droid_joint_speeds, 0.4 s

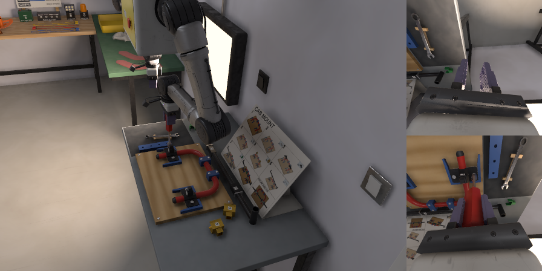R joints 14 21 -102 122 9 -98 -82, 56 -23 204, 1 0 -100, -8 100 0, 29. L joints -29 69 -52 132 8 -60 58, 62 321 207, 0 0 -100, 26 96 0, 28. Torso joints 705. Base. Camera -266 -1189 993, 31 75 -58, 94 -35 6

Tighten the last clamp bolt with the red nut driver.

[0.61, -0.23, -0.63, -0.01, 0.38, 0.18, -1.42, 1.00, 0.00, 0.00, 0.00, 0.00, 0.00, 0.00, 0.00, 0.71, 0.000, 0.000, 0.000, 0.000]
